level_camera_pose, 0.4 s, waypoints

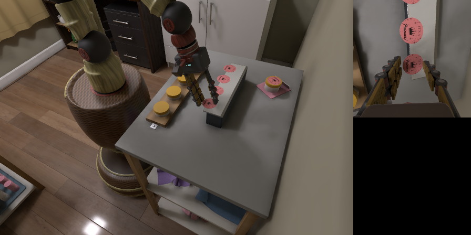R 66 514 518, 31 94 -17, 83 -35 -44, 48. Base. Camera 601, -6 76 65, 100 7 0
R516629380531594483583465456048 B500500500

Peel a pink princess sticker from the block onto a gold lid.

R518628379531594483583465456048
